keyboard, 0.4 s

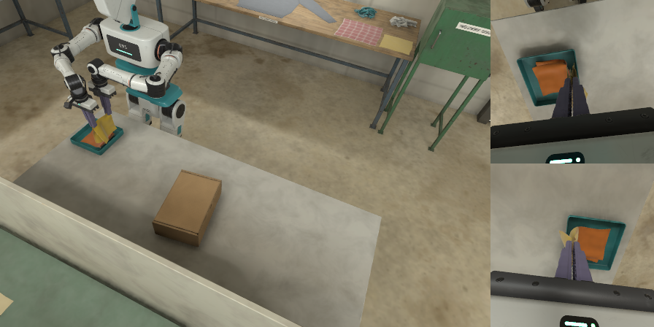R -677 1139 1199, 2 100 6, -91 0 42, 4. L -631 1139 1296, -2 100 -6, 91 0 -42, 4. Base. Camera 1327, 5 75 65, 100 -7 0

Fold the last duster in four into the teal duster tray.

R> f19 w1 x1 L> f19 w1 x2
